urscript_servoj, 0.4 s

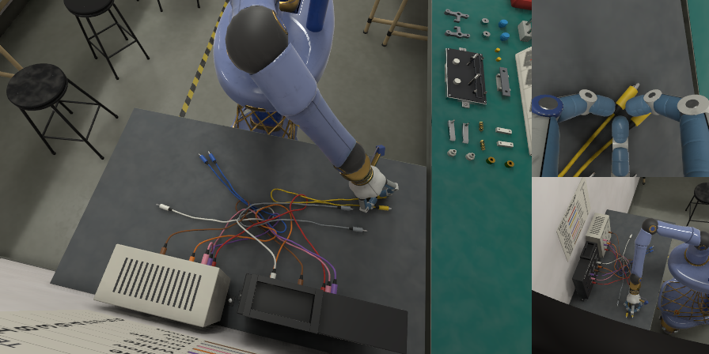R joints -10 62 40 107 -38 5 24, 373 426 11, -6 55 -83, 78 55 31, 14, tips 0 -15 132, 13 7 132, -13 8 133. Torso joints 574. Base. Camera 727 165 809, -39 -7 -92, -22 98 2
servoj([-0.1720, 1.0862, 0.6922, 1.8666, -0.6555, 0.0908, 0.4171])
rq_move(230)
set_thumb([0.000, -0.015, 0.132])
set_index([0.013, 0.007, 0.132])
set_middle([-0.013, 0.008, 0.133])
set_torso([0.574])
set_base([0.000, 0.000, 0.0000])

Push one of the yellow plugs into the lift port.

servoj([-0.1794, 1.1004, 0.6829, 1.8557, -0.6567, 0.0857, 0.4135])
rq_move(235)
set_thumb([0.000, -0.012, 0.133])
set_index([0.011, 0.007, 0.132])
set_middle([-0.010, 0.006, 0.133])
set_base([0.000, 0.000, -0.0003])
